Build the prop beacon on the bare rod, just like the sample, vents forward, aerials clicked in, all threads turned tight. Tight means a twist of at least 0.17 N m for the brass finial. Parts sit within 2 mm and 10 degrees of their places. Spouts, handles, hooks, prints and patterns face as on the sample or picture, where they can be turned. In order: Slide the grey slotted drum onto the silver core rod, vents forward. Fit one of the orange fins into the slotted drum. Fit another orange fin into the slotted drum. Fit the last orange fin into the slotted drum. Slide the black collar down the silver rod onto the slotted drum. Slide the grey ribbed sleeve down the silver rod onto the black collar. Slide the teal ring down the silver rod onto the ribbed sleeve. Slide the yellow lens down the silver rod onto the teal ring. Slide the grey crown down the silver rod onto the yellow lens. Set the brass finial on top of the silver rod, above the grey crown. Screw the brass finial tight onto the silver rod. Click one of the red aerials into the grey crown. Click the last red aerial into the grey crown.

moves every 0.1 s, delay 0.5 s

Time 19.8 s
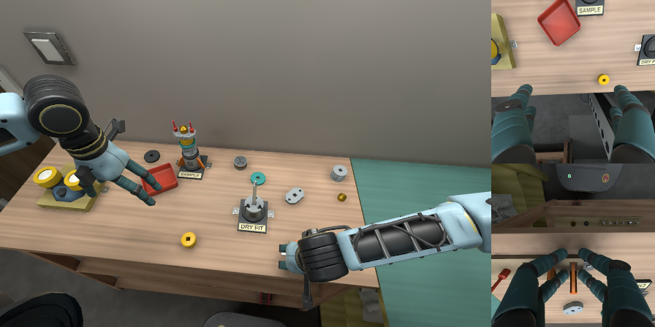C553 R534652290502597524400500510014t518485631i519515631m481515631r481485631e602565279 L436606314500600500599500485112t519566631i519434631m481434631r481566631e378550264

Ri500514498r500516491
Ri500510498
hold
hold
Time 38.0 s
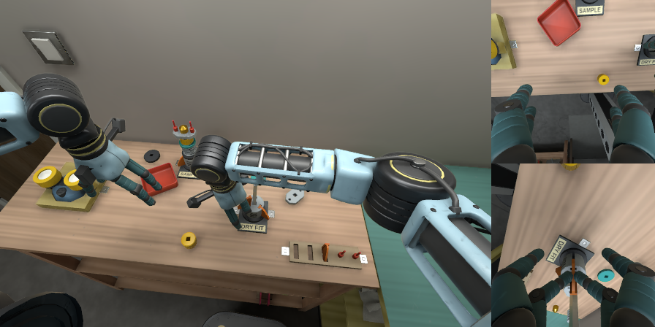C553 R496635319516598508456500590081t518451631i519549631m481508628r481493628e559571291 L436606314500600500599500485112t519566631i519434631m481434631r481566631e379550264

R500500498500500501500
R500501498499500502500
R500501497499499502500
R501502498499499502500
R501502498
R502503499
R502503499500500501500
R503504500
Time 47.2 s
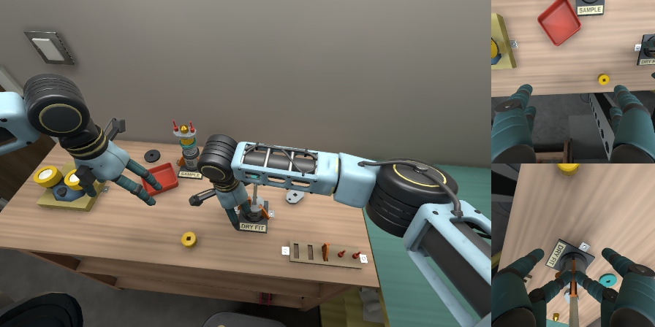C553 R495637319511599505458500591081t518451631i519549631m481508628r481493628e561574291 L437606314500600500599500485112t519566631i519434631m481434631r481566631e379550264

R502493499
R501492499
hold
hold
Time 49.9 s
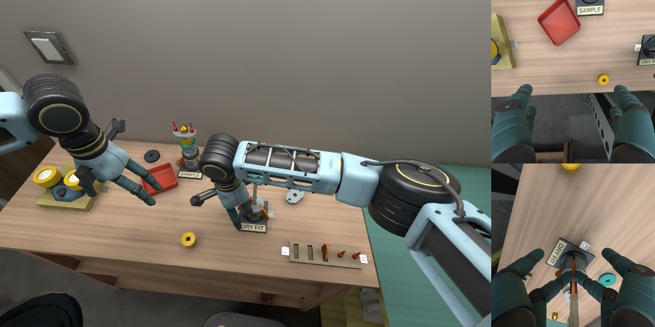C553 R496636319511599505456500590081t518451631i519549631m481508628r481493628e562574291 L436606314500600500599500485112t519566631i519434631m481434631r481566631e379550264

hold
hold
hold
hold
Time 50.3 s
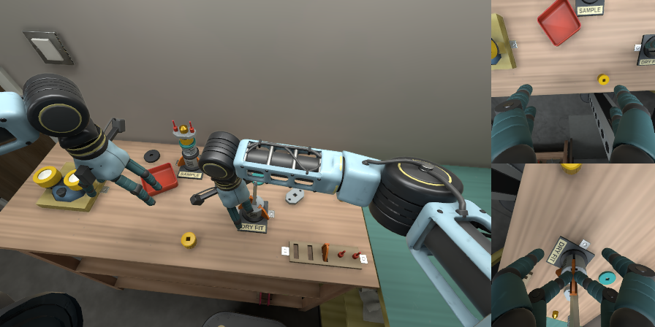C553 R496635319511599505456500590081t518451631i519549631m481508628r481493628e562573291 L436606314500600500599500485112t519566631i519434631m481434631r481566631e379550264

R500500498
R499502498500501501500
R498503498
R499504498
R500504498500501500500
R501504499
R502504499
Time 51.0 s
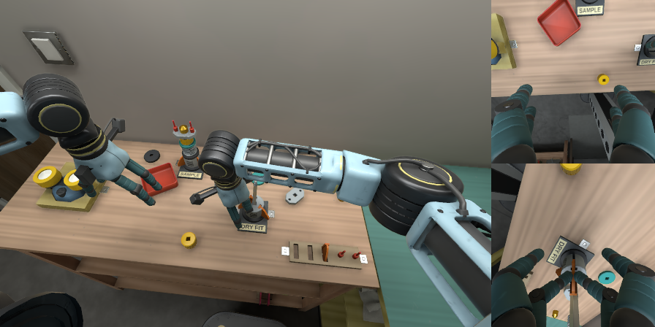C553 R496635319510599505457500590081t518451631i519549631m481508628r481493628e562573291 L436606314500600500599500485112t519566631i519434631m481434631r481566631e379550264

R502504499
R502504499
R501499499
hold
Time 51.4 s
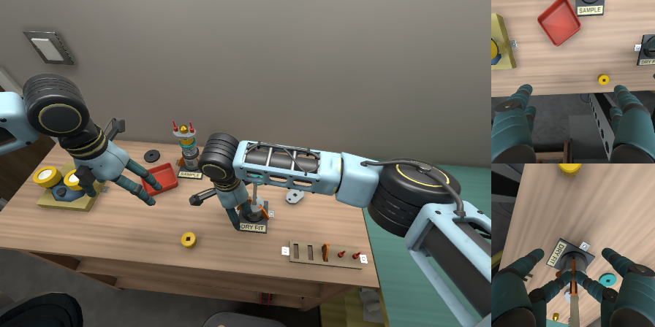C553 R495636319510599505458500591081t518451631i519549631m481508628r481493628e562574291 L436606314500600500599500485112t519566631i519434631m481434631r481566631e379550264

hold
hold
hold
R501500499
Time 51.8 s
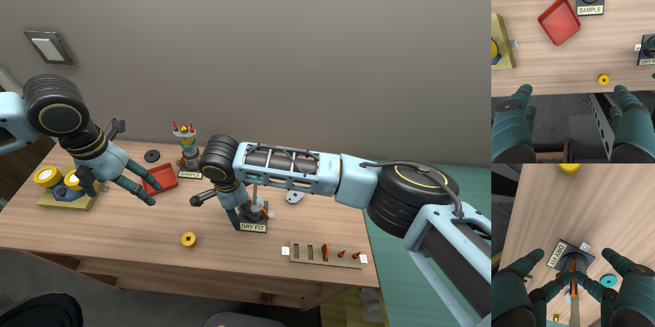C553 R496637319510599505458500591081t518451631i519549631m481508628r481493628e562574291 L437606314500600500599500485112t519566631i519434631m481434631r481566631e379550264

hold
R501496499
R501493499
R501493499
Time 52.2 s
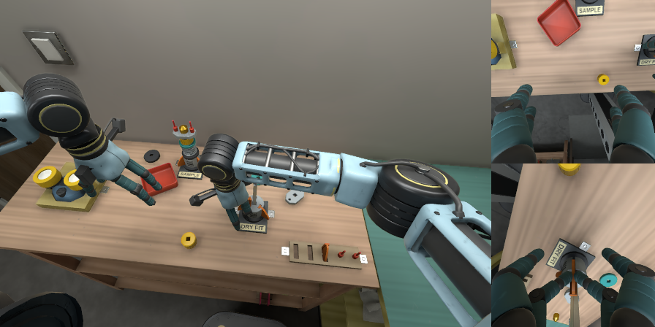C553 R496636319510599505458500591081t518451631i519549631m481508628r481493628e562574291 L436606314500600500599500485112t519566631i519434631m481434631r481566631e379550264

R501495499
hold
hold
hold
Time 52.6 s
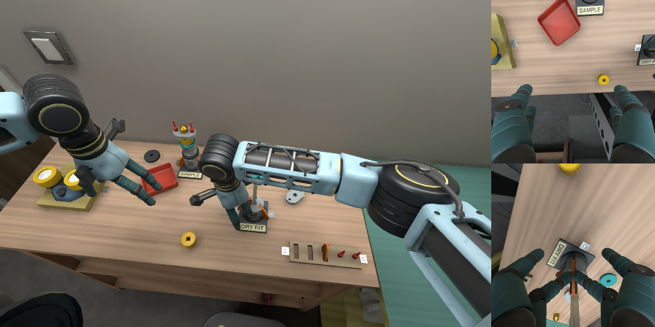C553 R496635319510599505458500591081t518451631i519549631m481508628r481493628e562574291 L436606314500600500599500485112t519566631i519434631m481434631r481566631e379550264

hold
hold
R500500499
R499502499
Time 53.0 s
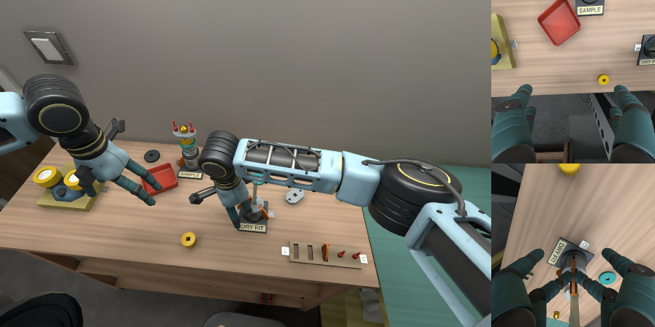C553 R496635319510599505458500591081t518451631i519549631m481508628r481493628e562574291 L436606314500600500599500485112t519566631i519434631m481434631r481566631e379550264

R499503499
R500504500
R501504500
R502504500
R502504499
R502504499
R502504499
R501499499
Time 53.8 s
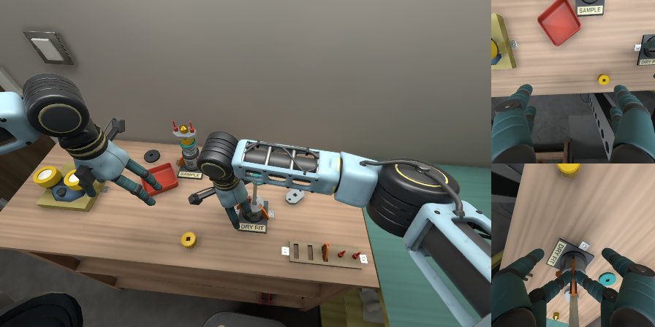C553 R495636319510599505458500591081t518451631i519549631m481508628r481493628e561574291 L436606314500600500599500485112t519566631i519434631m481434631r481566631e379550264

hold
hold
hold
hold
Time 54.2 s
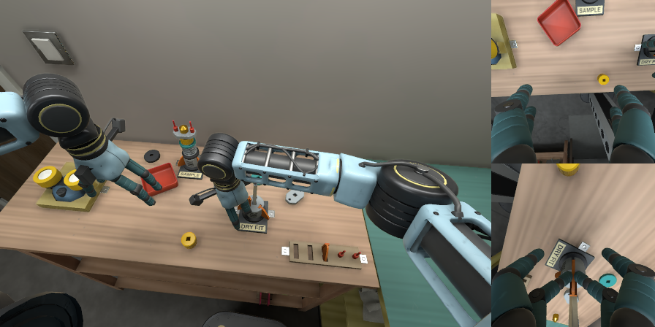C553 R495637319510599505458500591081t518451631i519549631m481508628r481493628e562575291 L437606314500600500599500485112t519566631i519434631m481434631r481566631e379550264

hold
R501496499
R501493500
R501492500
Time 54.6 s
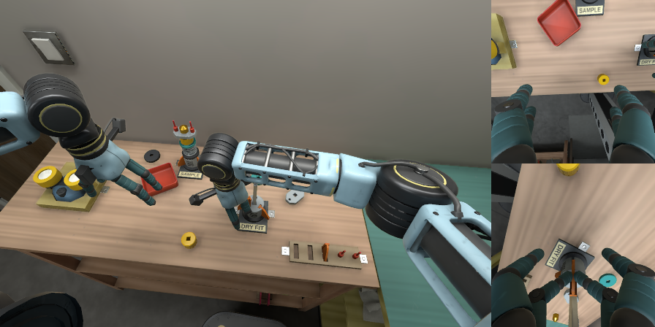C553 R495637319510599505458500591081t518451631i519549631m481508628r481493628e561574290 L437606314500600500599500485112t519566631i519434631m481434631r481566631e379550264

R501495499
hold
hold
hold
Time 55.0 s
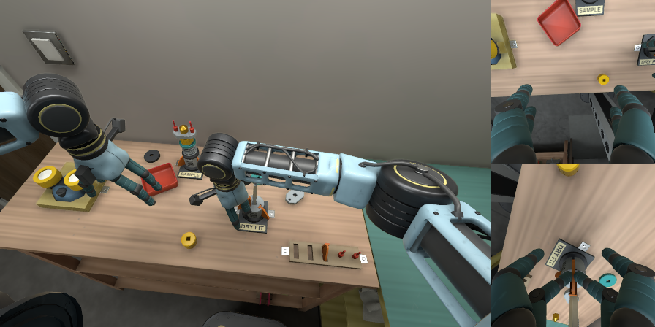C553 R495636319510599505458500591081t518451631i519549631m481508628r481493628e562574291 L436606314500600500599500485112t519566631i519434631m481434631r481566631e379550264

hold
hold
R500500498
R499501497501500499500
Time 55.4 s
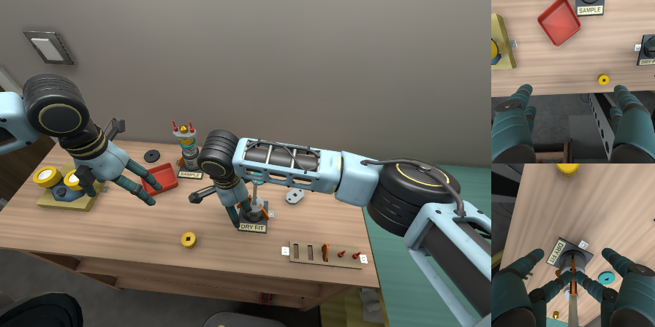C553 R495635319510599505458500591081t518451631i519549631m481508628r481493628e562574291 L436606314500600500599500485112t519566631i519434631m481434631r481566631e379550264

R499502496
R500503497501500498500
R501503498
R502504499
R502504499
R502505499
R502504499
hold
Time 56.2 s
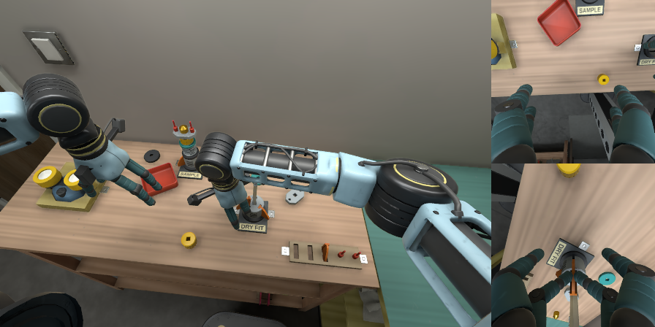C553 R495635319512599506458500591081t518451631i519549631m481508628r481493628e561574291 L436606314500600500599500485112t519566631i519434631m481434631r481566631e379550264

R501499499
hold
hold
hold
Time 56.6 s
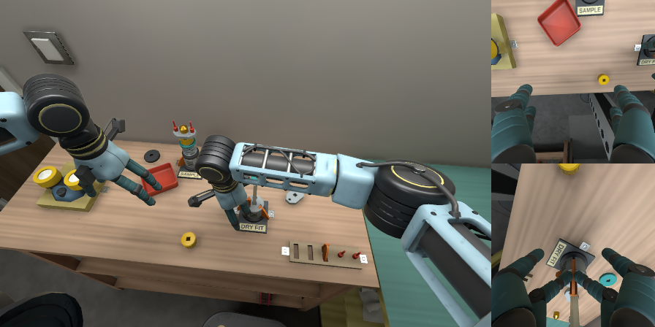C553 R495637319512599506458500591081t518451631i519549631m481508628r481493628e561575290 L436606314500600500599500485112t519566631i519434631m481434631r481566631e379550264

hold
hold
hold
R501499499500500501500
